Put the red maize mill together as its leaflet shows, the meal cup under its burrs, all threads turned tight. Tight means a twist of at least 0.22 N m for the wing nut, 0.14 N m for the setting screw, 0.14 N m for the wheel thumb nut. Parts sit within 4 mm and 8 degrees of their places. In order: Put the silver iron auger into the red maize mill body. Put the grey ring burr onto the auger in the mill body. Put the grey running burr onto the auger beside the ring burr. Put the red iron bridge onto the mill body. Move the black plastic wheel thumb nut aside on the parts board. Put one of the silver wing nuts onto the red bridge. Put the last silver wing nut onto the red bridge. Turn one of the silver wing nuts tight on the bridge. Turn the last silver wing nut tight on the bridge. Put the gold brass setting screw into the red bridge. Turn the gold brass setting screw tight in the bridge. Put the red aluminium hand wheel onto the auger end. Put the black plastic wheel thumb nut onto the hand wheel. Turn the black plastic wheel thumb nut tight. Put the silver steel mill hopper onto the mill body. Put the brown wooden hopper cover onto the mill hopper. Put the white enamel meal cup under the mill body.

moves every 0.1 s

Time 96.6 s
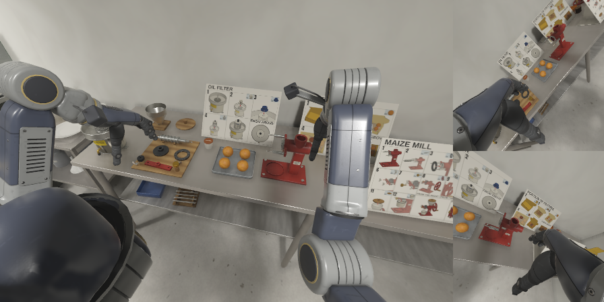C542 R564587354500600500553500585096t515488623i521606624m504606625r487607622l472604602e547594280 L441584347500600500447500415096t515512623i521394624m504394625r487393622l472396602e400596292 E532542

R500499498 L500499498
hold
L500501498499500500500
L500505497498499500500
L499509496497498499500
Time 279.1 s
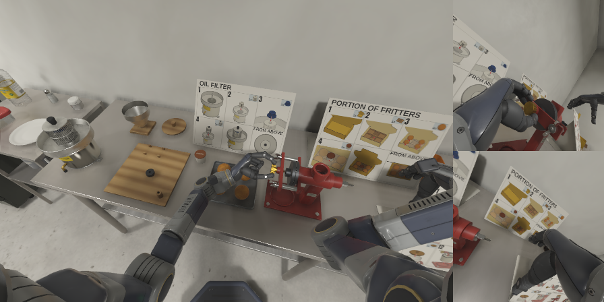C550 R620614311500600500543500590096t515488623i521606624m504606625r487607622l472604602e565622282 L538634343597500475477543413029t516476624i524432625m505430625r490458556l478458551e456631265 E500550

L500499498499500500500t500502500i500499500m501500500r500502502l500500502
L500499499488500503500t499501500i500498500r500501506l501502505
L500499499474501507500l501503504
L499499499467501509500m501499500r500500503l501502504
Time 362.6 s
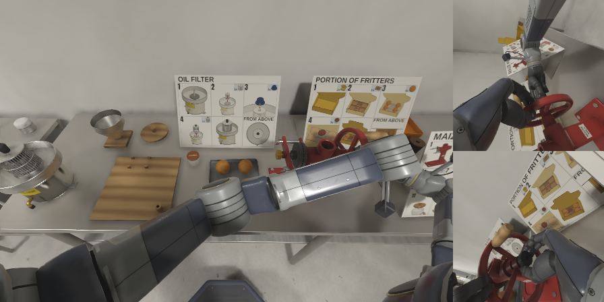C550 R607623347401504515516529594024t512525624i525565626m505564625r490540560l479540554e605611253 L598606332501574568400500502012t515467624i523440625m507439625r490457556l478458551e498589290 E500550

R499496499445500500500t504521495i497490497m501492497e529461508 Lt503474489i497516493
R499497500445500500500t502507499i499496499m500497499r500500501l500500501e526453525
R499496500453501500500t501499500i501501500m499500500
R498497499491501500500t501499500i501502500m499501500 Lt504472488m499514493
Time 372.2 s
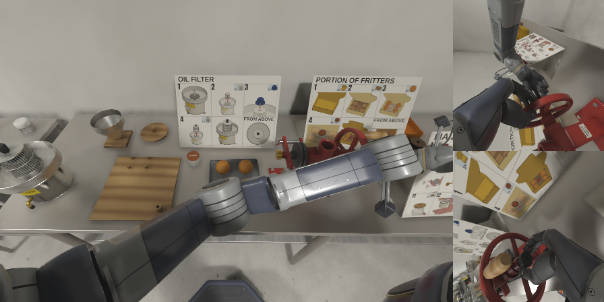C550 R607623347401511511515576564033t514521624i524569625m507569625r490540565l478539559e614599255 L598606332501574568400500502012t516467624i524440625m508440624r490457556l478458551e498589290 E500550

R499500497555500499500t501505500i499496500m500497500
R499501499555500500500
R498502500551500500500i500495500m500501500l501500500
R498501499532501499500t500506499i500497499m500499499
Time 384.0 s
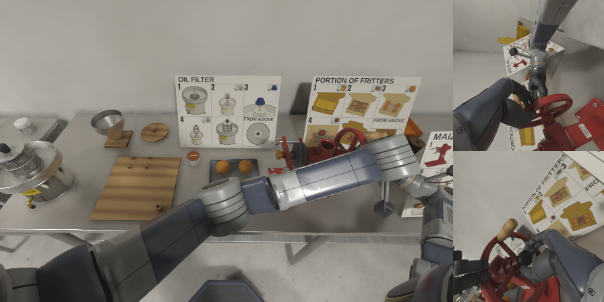C550 R607623347401499516516496599027t514526624i524568625m506567624r490540564l479539558e602614257 L598606333501573568400500502012t516467624i524440625m507440624r490457556l478458551e498589290 E500550

R499498499497501500500t504533488i498483495m500486495r500500497
R500497499483500500500l500500498e509495489
R500497499469500500500r500500497l500500498
R499497499462500500500t507532488l500500498
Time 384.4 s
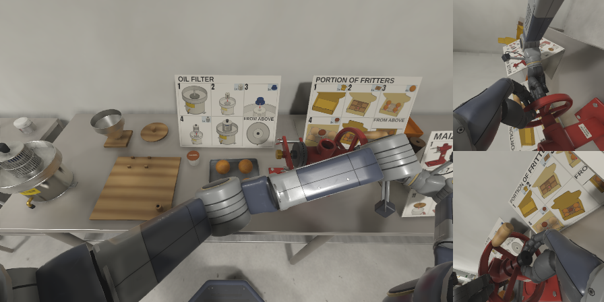C550 R607623347401504515516527595025t512526624i525567625m507566624r490540560l479540554e605612253 L598606333501573568400500502012t516467624i524440625m507440624r490457556l478458551e498589290 E500550

R499497499463501500500r500501497l500501498
R500498499477501500500
Rr500501498l500501498e507490501
hold
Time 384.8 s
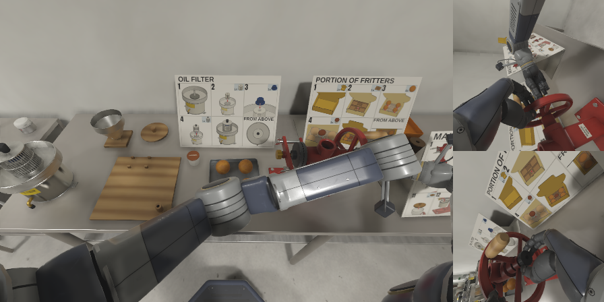C550 R607623347401507514516552584025t513526624i525567625m507566624r490541558l478541552e610606251 L598606333501573568400500502012t516467624i524440625m507440624r490457556l478458551e498589290 E500550

hold
R499497500477500500500t508533488r500501499l500501499
R499496500458500500500
R500496500469501499500
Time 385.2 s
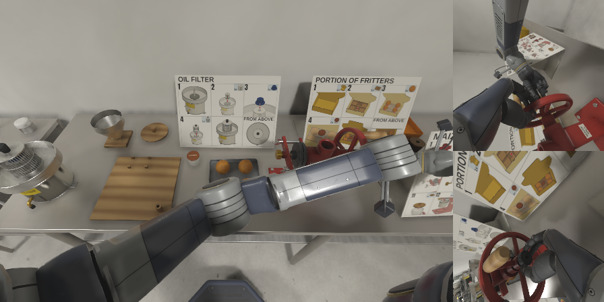C550 R607623347401512510515579559025t513526624i525567625m507566625r490542556l478542551e614599255 L598606333501573568400500502012t516467624i524440625m507440624r490457556l478458551e498589290 E500550

R500497500488501499500
hold
hold
Rt506525492i497487496m499490496r500501500
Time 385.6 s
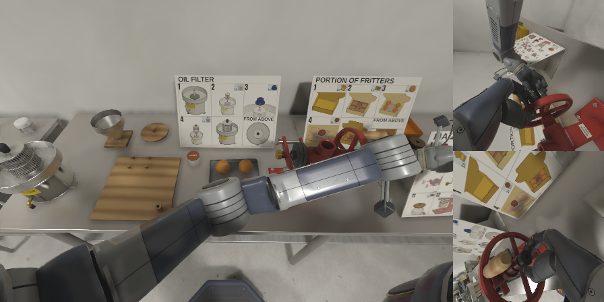C550 R607623347401512510516582555025t513526624i525567625m506566625r490542556l478542551e616596257 L598606333501573568400500502012t516467624i524440625m507440624r490457556l478458551e498589290 E500550

Rt502509498i499496499m500496499
Rt500499500i500501500m500501500r500499500
Rt500498500i501502500m501502500r500499500
Rt500498500i500503500m500503500
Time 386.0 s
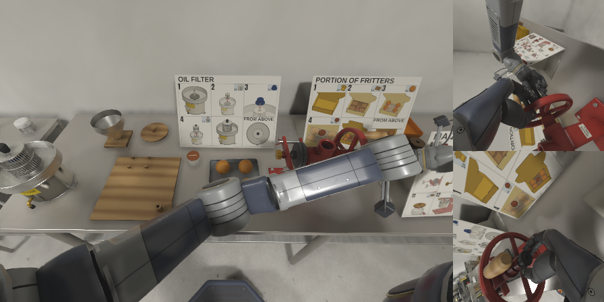C550 R607623347401513510516582555030t512523624i525569625m506568625r490542556l478542551e616596257 L598606333501573568400500502012t516467624i524440625m507440624r490457556l478458551e498589290 E500550

Rt501497500i500504500m500504500
Rt502497500i499503500m500504500r500500503l500498504
Rt502498500i499501500r500499504l500499503
R498499498503500500500t501500500m500501500r500499507l501498505
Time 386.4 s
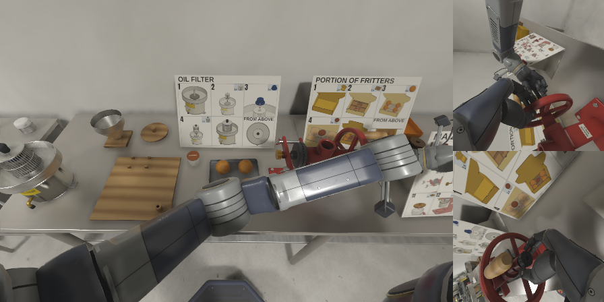C550 R607622347401513510516581556037t514520624i524572625m506573625r491541560l478541554e616596257 L598606332501573568400500502012t516467624i524440625m507440624r490457556l478458551e498589290 E500550

R498500498519500500500l501500503
R498500498536499500500t501501500r500499504l500500503e484529484
R498500498543500500500r499500502l500500502
R499500498544500500500r500500502
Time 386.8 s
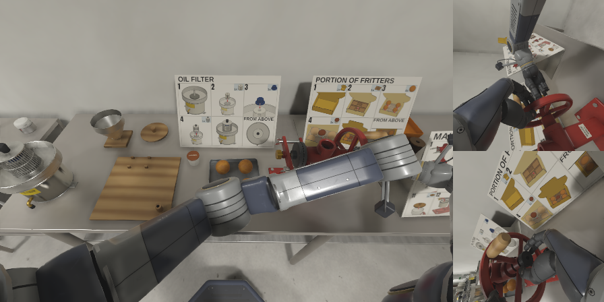C550 R607622347401507514516550585036t515521624i524572625m506573625r490540565l478540557e610607252 L598606332501573568400500502012t516467624i524440625m507440624r490457556l478458551e498589290 E500550

R499501499544500499500r500500501l500500501
R498501499541501499500r500500501l500500501
R498501499526501500500e493503513
hold
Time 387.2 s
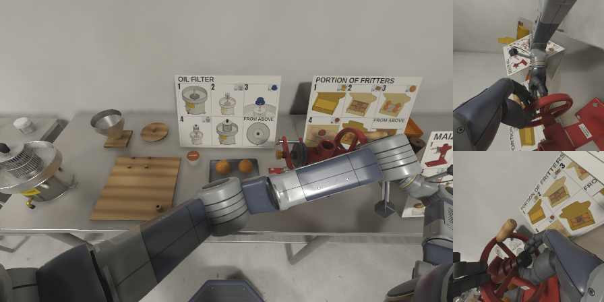C550 R607623347401499517517497599036t515521624i524572625m506573625r490540566l478540559e602614256 L598606332501573568400500502012t516467624i524440625m507440624r490457556l478458551e498589290 E500550

R499498498l501499501
Ri500496500m500496500
Ri500488500m500488500
Rt500501500i500496500m500497500
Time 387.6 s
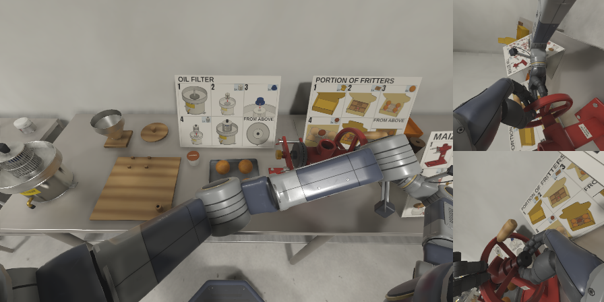C550 R607623347401499517517497599030t515521624i524567626m506566626r490540566l479539560e603613256 L598606332501573568400500502012t516467624i524440625m507440624r490457556l478458551e498589290 E500550

Rt500512498i499498499m500498499r500500499l500500499
Rt502525493i498493497m499494496r500500497l500500497
Rt503535488i498486495m499488494
R499499499497500500500t503532489i498485495r500500497l501501497
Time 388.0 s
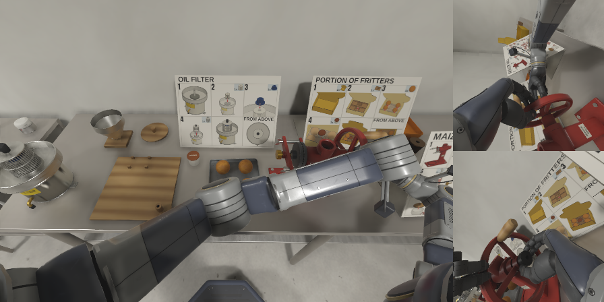C550 R607623347401499516516497599026t515525624i524567625m506566624r490540564l479539557e603613256 L598606333501573568400500502012t516467624i524440625m507440624r490457556l478458551e498589290 E500550

R499498499477500500500t503532489i498483495m500487495r500500497
R499497499460500500500t503532488r500500497l501501498
R499498499470501500500r500500497l500500498
Rt505532488r500500497l500500498
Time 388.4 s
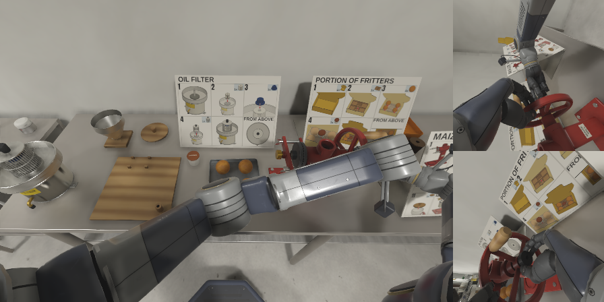C550 R607623347401505516516535592026t513525624i524567625m506566624r490540560l479540554e607610252 L598606333501573568400500502012t516467624i524440625m507440624r490457556l478458551e498589290 E500550

R499499499498500499500
Rr500501498l500501498
hold
R499499499497500500500
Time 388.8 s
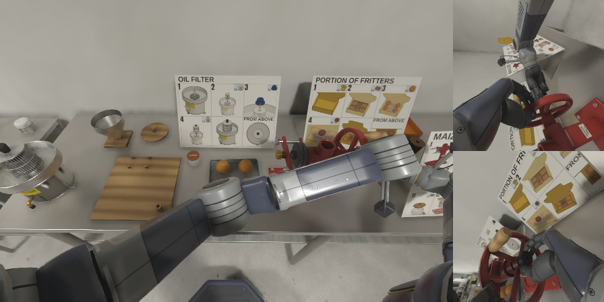C550 R607623347401506515516537591026t513525624i524567625m506566624r490541558l479541552e607610252 L598606333501573568400500502012t516467624i524440625m507440624r490457556l478458551e498589290 E500550

R499498499478500500500t506532488r499501498l500501499
R499498500460500500500e523468509
R499498500470501500500
R499498499489501500500r500502499 Lt502472488i497514495m498513494
